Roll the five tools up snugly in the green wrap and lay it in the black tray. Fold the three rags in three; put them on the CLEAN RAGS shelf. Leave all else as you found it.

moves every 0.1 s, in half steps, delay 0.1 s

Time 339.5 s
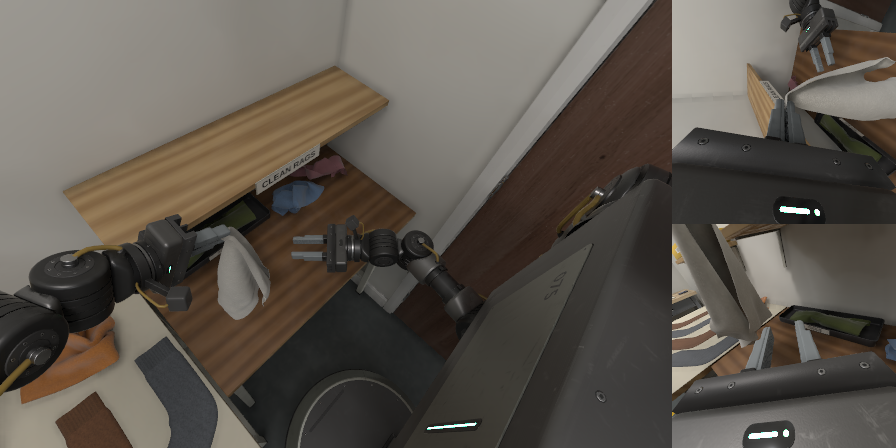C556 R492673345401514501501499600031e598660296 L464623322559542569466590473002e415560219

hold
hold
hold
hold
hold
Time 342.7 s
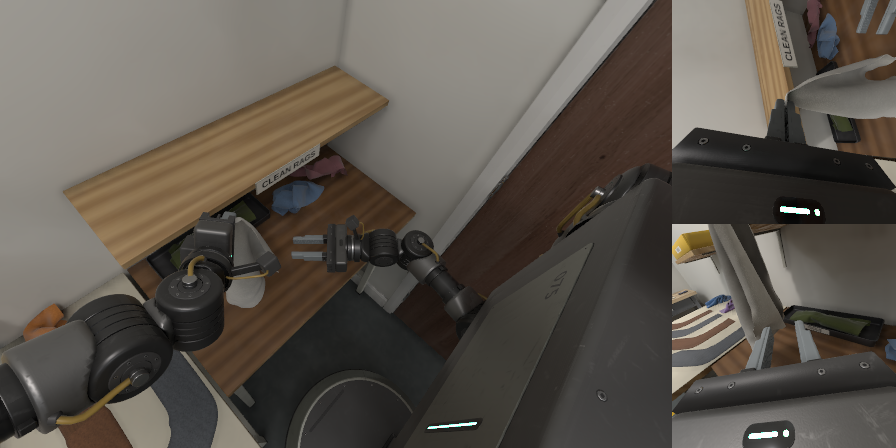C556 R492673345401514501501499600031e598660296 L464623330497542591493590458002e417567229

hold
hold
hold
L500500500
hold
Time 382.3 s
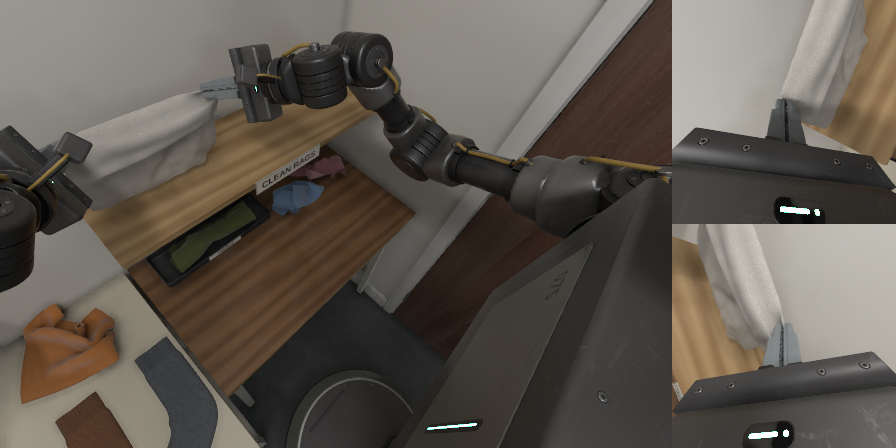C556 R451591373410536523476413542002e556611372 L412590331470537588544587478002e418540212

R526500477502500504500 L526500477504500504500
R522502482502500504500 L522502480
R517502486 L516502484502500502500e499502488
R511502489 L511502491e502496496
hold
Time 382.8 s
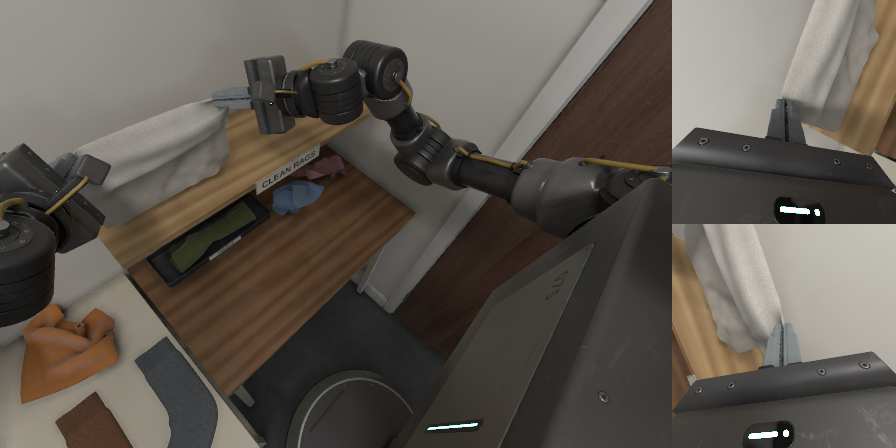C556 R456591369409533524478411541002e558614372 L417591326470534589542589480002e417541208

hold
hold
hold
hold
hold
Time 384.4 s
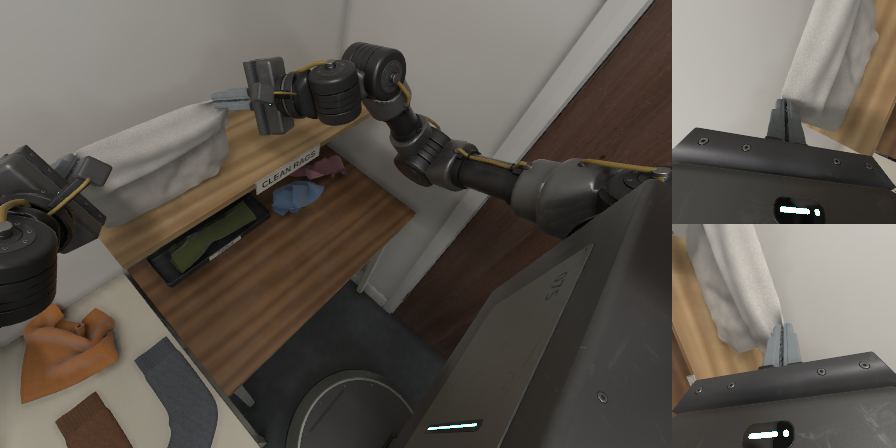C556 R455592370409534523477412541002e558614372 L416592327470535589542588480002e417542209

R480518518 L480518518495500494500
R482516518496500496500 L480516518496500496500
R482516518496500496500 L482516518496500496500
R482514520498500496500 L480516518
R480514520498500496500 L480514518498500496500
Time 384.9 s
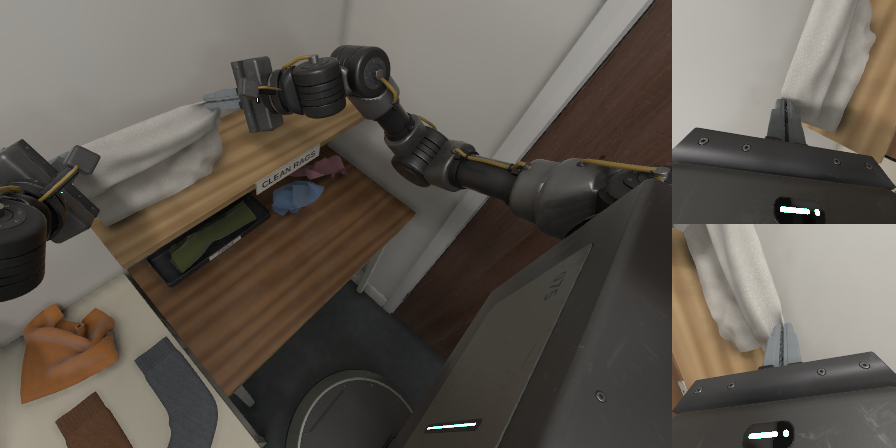C556 R450597374410539522474414544002e557614371 L411596332471539587546586476002e417543214

R480514520498500496500 L480512518498500496500e502500520
R478514518498500496500 L478512518498500496500
R480512518498500498500 L478514518498500498500
R480512518498500498500 L480514518498500498500
R480512520496500496500 L480512518496500496500
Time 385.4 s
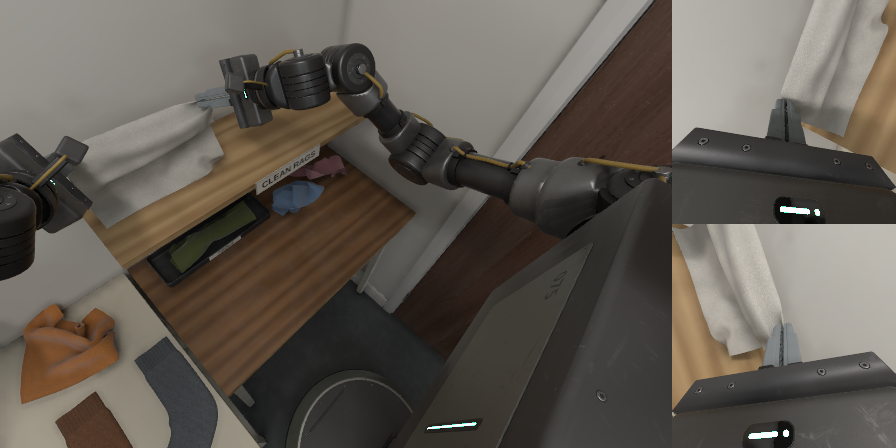C556 R444600379411542521471416546002e555612371 L405600337473542587548584474002e418545219

R480512520 L480512518
R482514518498502496500 L480514518498500496500
R482520518 L482518518
R482520516498500498500 L482520516498500498500
R483522514498500498500 L483522514498500498500
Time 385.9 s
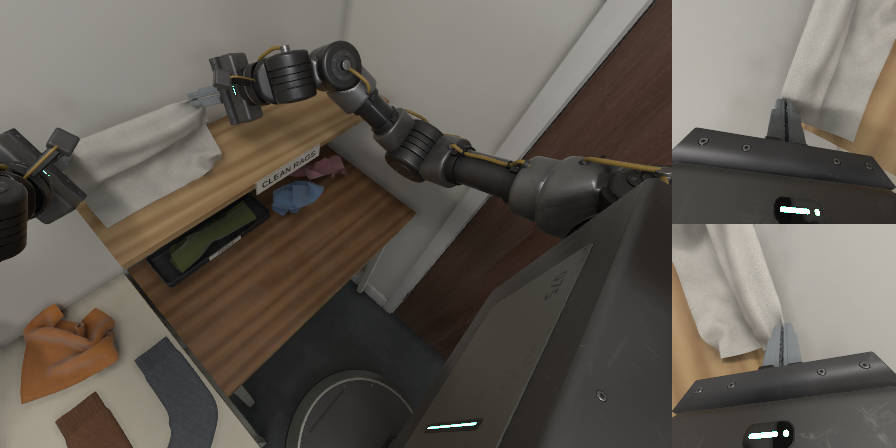C556 R439604384413545520469418548002e552610371 L400604342474545586550582472002e418547224

R485522514498500498500 L485524514496500496500e504506522
R487524513498500498500 L485524514
R486524516498500496500 L485524514498498498500
R485522514 L485524514498498498500
R487520513498500498500 L485520512498500498500
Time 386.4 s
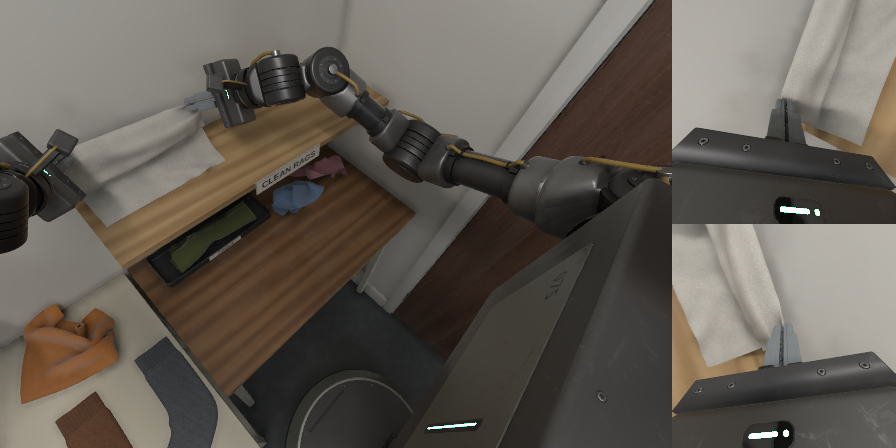C556 R435610388414547519467420550002e550610370 L396610346475547584552580470002e419551230

R489518509498500498500 L487518509498500498500
R493512507 L493512507
R496508504 L496508504
R498504502
hold
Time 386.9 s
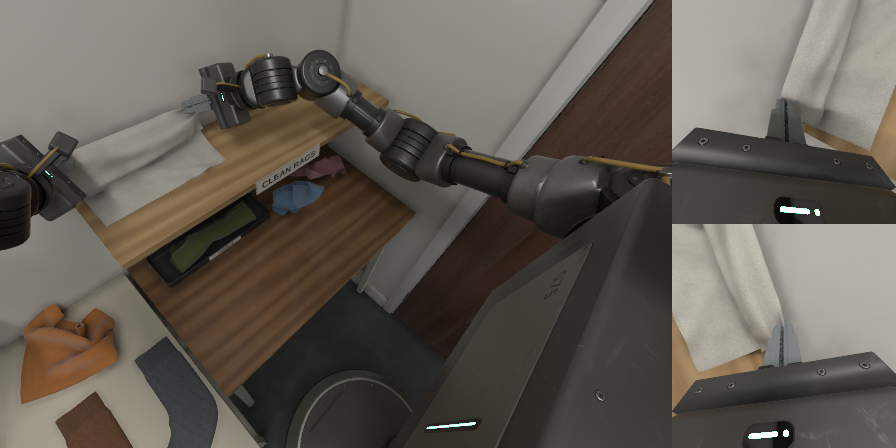C556 R432614391414548518466421551002e549609370 L393614348475549584553579469002e419554233

R500500500 L500500500
hold
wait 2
R506502497 L504502496
R509506493 L509506491
R515512486500500498500 L515510486
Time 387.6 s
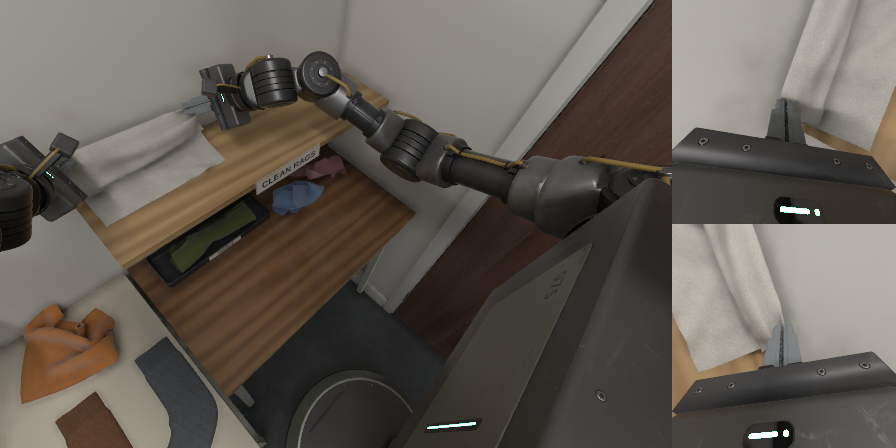C556 R433615390414548518466421551002e550610369 L394615348475549584553579469002e419554232

R518512482 L518514482500500498500
R520514482498500498500 L520514480498500496500
R522514482496500498500 L520514480
R522512480496500496500 L522512482498500496500e499490488
R522512480 L522514480496500496500e499490488
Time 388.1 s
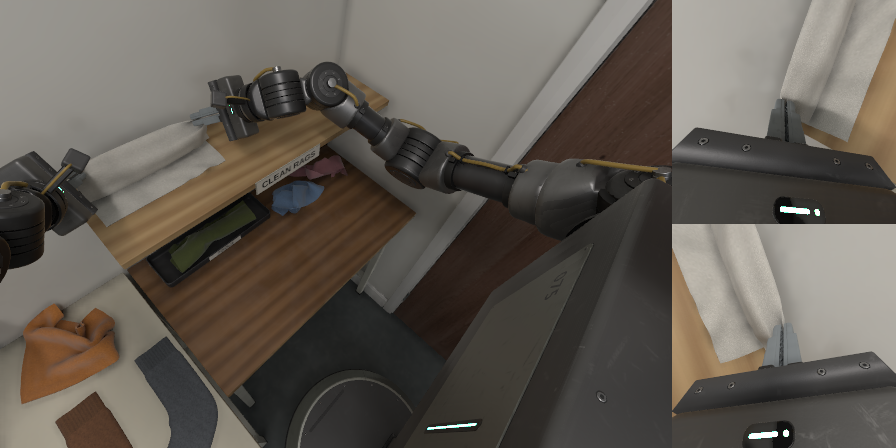C556 R438618386415549517465422552002e553614369 L398618343476550583555578469002e418555229

R520514480498500496500 L522512482e497500486
R520516482498500496500 L522514480496500496500e494512483
R520516482495500494500 L520518480495500494500e494516483
R518520482495500494500 L518518482495502494500e497510486
R516520484493500493500 L516522484493502495500e497510492
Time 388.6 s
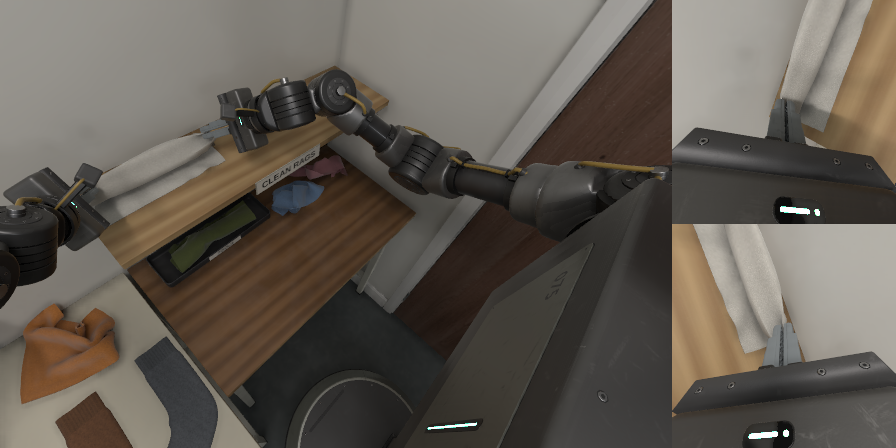C556 R443622381417553516462425555002e556618368 L404622338478554581557574466002e417556225

R517526486493500493500 L517524486493500493500e498508498
R517526486493500493500 L517526486493500493500e500504496
R517528486493500493500 L517526486493500493500
R513524489493500493500 L513524489493500493500
R509518491493498493500 L509518491493500493500
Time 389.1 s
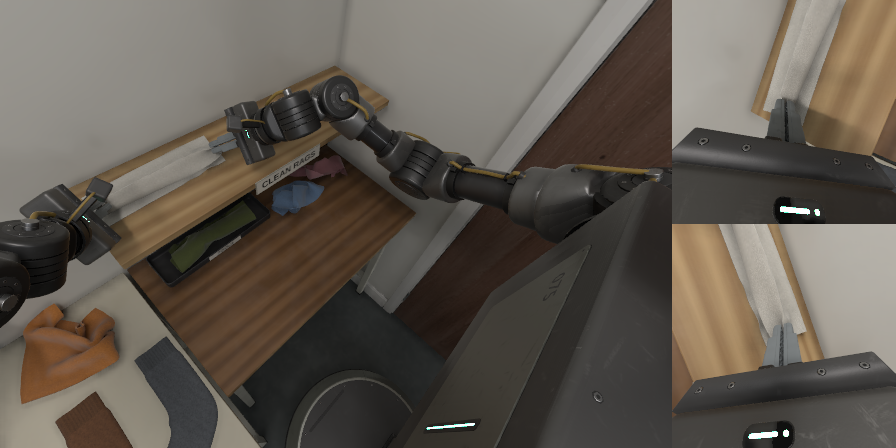C556 R447628377420559513459430559002e557620367 L408628335482559578561569462002e417557224

R505516493495498494500 L505518493495500494500
R504512496498500496500 L504512496496500496500
hold
hold
hold
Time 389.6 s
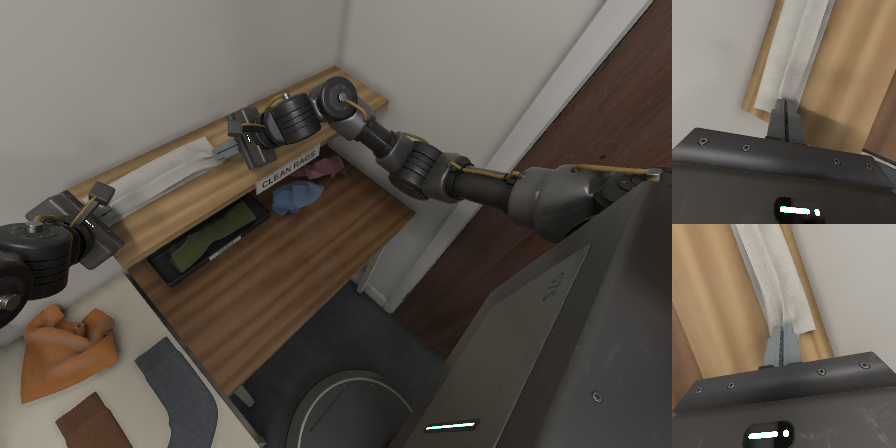C556 R448631376422562511456433560002e556620367 L409631334484563576564566459002e417558225

R498494502 L498494502
R494488505 L495488507502500502500
R491480509502500502500 L491480509504500504500
R487474511502500504500 L487474511
R487470511502500504500 L485472512502500504500
R487470511504500504500 L487472513502500504500
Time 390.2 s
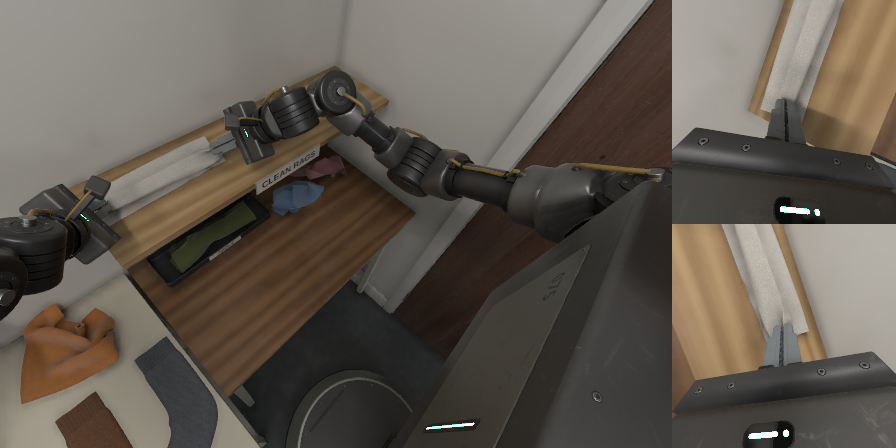C556 R446627378421560512457432559002e554617368 L407627336483561577562568461002e417556225

R487472513504500504500 L487472513504500504500
R485472514504500504500 L485470514504500504500
R484472516502500504500 L485474514504500504500e503484508
R484478516502500504500 L484476516502500504500e503486512
R482480518502500504500 L480480518502498504500e503494514
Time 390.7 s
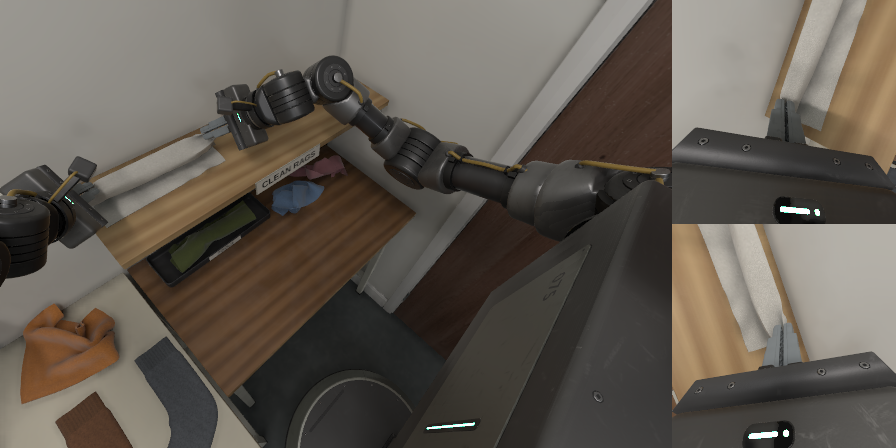C556 R442620382419558513459429557002e552612369 L403620339481558579560571463002e418553227

R480484520 L480484518e503500514
R478484520502500502500 L478484520502500502500e504500518
R478484520502502502500 L478484520502500502500e506494516
R478484520502502504500 L478486518502500502500
R480488520 L478488518502500502500
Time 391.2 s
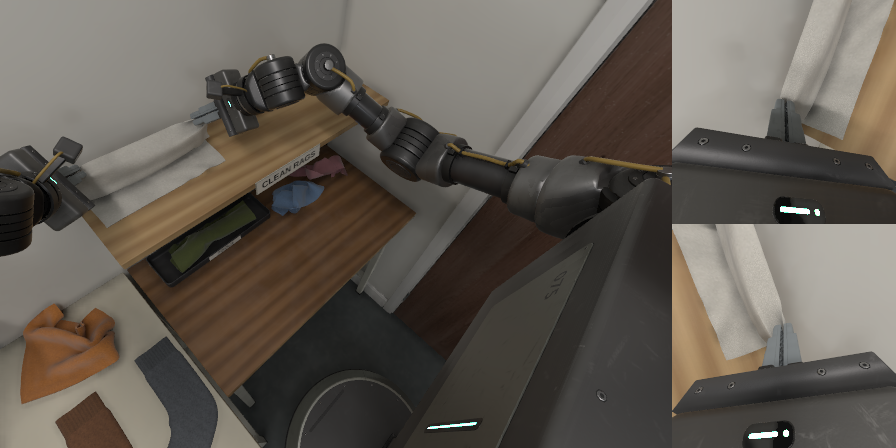C556 R436616387418556515461427556002e548608370 L398616344479556580559573464002e419553231

R482490518 L480492518
R484496516 L484496516
R487498511 L487498511
R491498509 L491498509
hold
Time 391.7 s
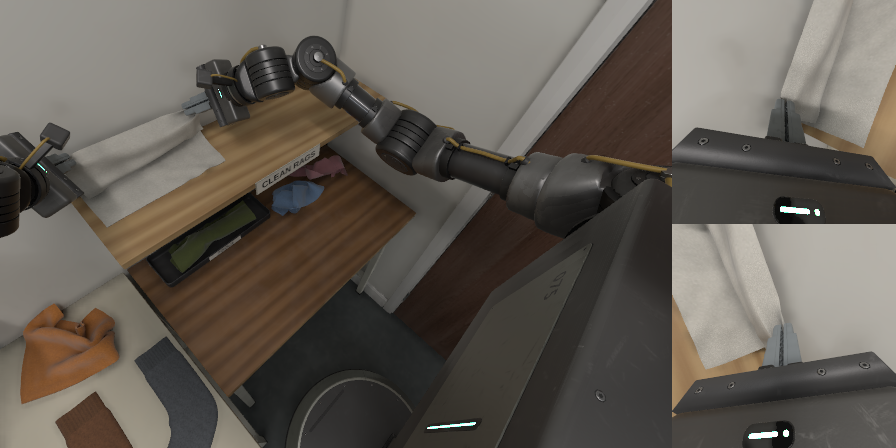C556 R432614391418555515461427556002e545604370 L393615348479555581558573465002e420554234

hold
hold
hold
hold
R502504500 L502504498
R504510498 L504508496
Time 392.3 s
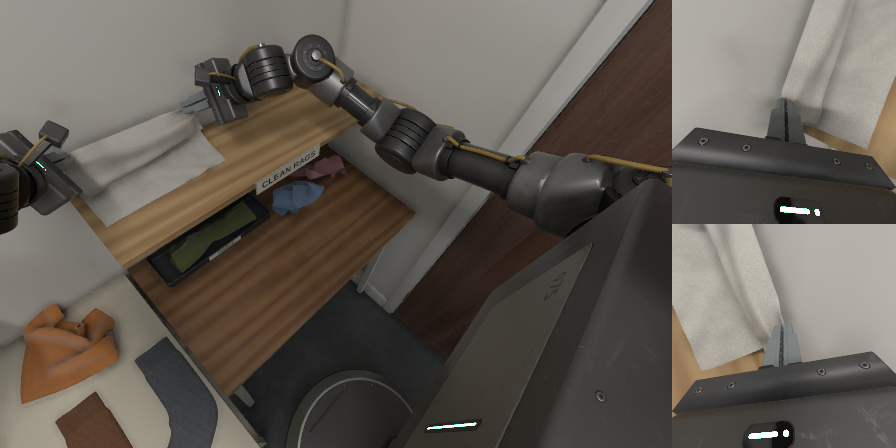C556 R432614391418555515462427556002e545604370 L393615349479555581558573465002e420554235

R507514493 L505514493
R509518491 L509518493
R511518491 L511520491
R513518489 L513518489
R515516486500498498500 L515516486
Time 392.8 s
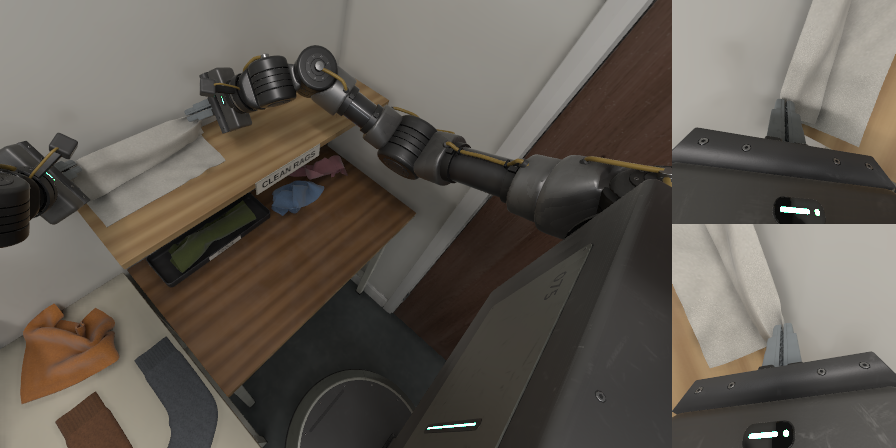C556 R434618389418555515462427556002e547607370 L395619347479555581558573465002e419556233

R514514484 L514514484498500498500
R516514484 L516514484
R517514486 L515512486
R515512486498500498500 L517514486498500498500
R515514486 L517514486
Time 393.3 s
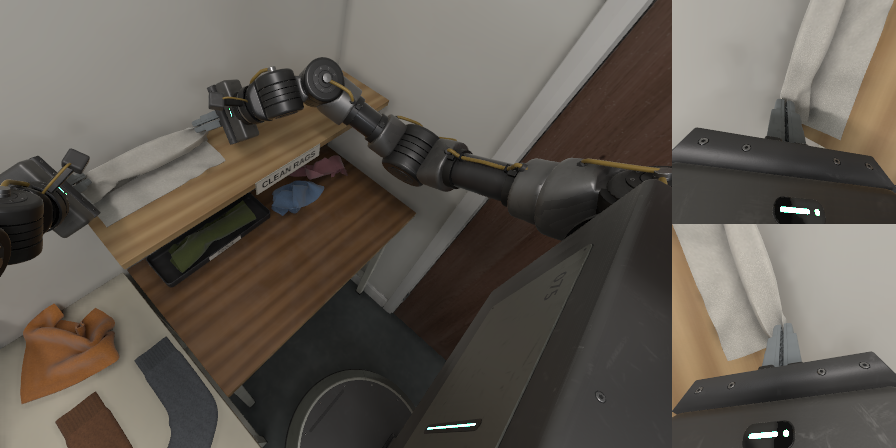C556 R438622386418555514461427556002e551612369 L399622343480556580559572464002e418557230

R515516486498500496500 L516516484498500498500e497500494
R517516486498500496500 L514516484498500496500e499494492
R517514486496500496500 L515514486498500496500e499496492
R517516486 L515514486496500496500
R515514486498500496500 L517514486
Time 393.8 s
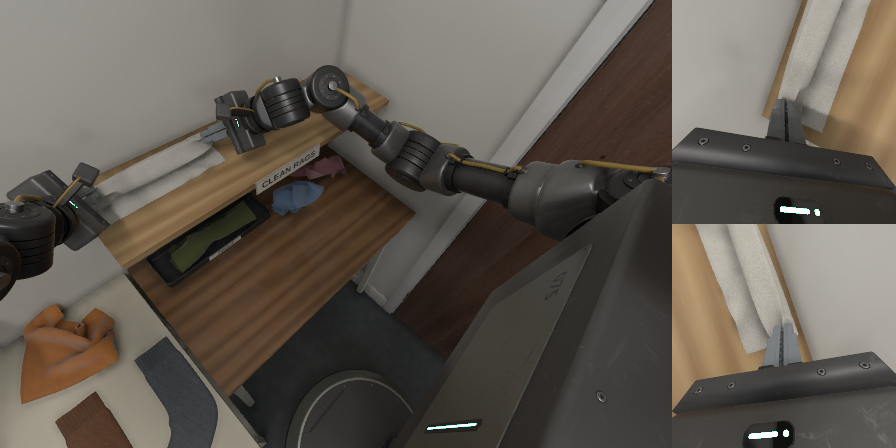C556 R442626382420558513459430558002e554616368 L403626339481559579561570463002e417557228

R515516486498500496500 L515516486496500496500
R515516486496500496500 L515518486
R515516486496500496500e505516489 L515516486498500496500
R513514489498500496500e503512492 L513514487498500496500
R511514489498500496500 L511512489496500496500
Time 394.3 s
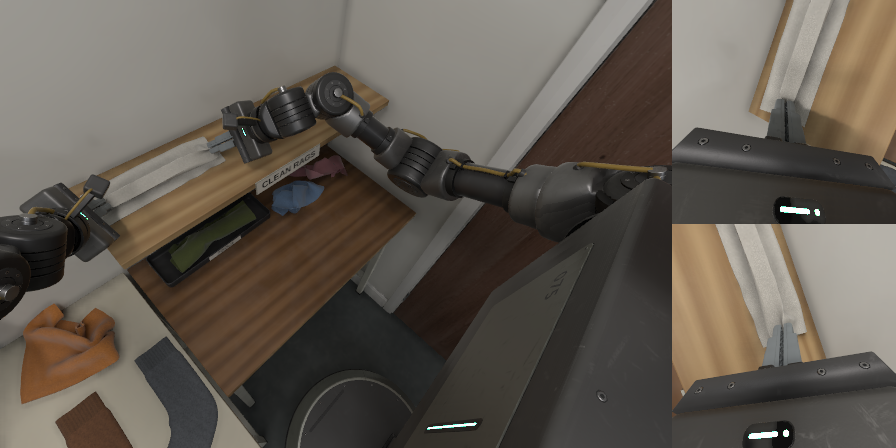C556 R445630379421561511457433560002e555619367 L406630336483561577563567461002e417558226

R507510493 L509510493
R506506495 L506506495
L504504498
hold
hold
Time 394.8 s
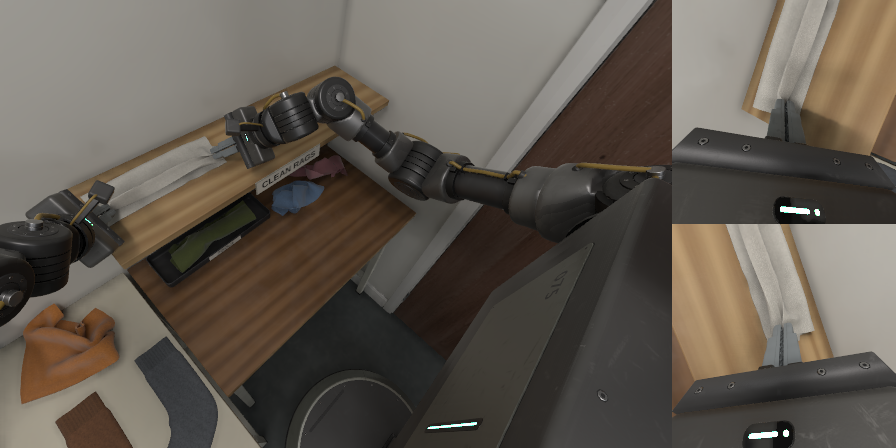C556 R447632378422562511456434560002e556620366 L408632335483562576563566460002e417559226

R500500500
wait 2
R502498498500500500510 L500498500500500500510
R502498498500500500509 L502496498500500500509
R504496498
R504494498500500500512 L504494498500500500507
R504492498 L504494498
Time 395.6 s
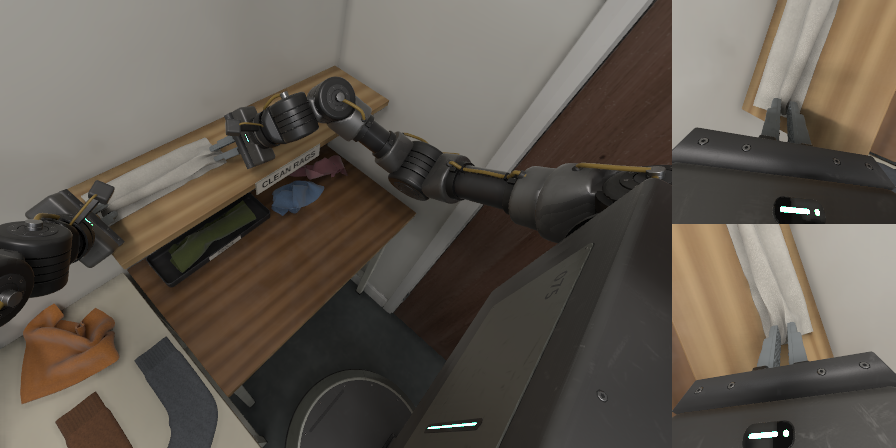C556 R447632377422562511456434560011e556620366 L408631335483562576563566460011e417559226

R504490498500500500511 L504492496500500500512
R508488499 L503488490
R514486499 L503484486
R520482500 L500482480
R524480502 L500480478
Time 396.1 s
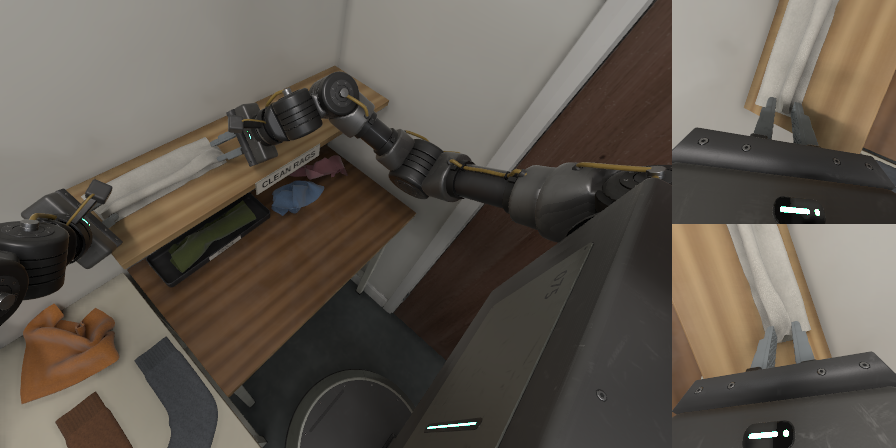C556 R449629377422562511456434561022e556619367 L408629333483562576563566460023e416557224

R524480504 L500480476
R524480502500500500504 L502480476500500500503
R524480496e512486517 L505480475
R523480492500500500505e517478526 L510480477500500500504
R523482492e521472530 L510482477
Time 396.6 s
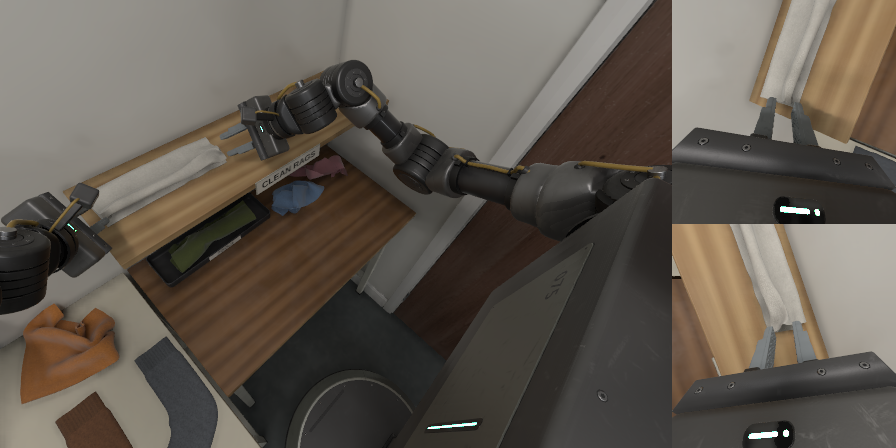C556 R455624377422561511456433560027e560616372 L409624326483562576563566460023e416553216

R523480492e521470532 L510480477500500500506
R525482491e521468530 L512480477
R523482494e521468530 L512482479
R521482494498498500503e519470524 L510482481
R517484494e516474520 L508486483
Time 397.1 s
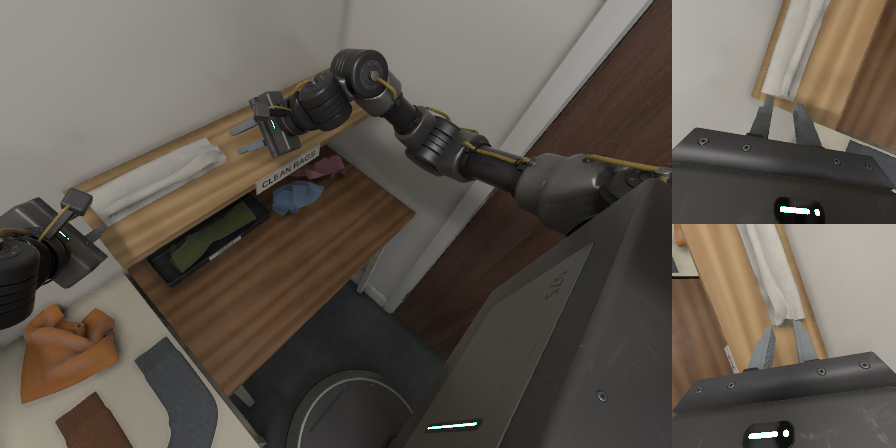C556 R460619375422561511456433560027e565610378 L411619321483562576563566460029e416550211

R514490495e512480515 L505490487
R508494495e507482511 L503492492
R504496500 L502496496
hold
hold
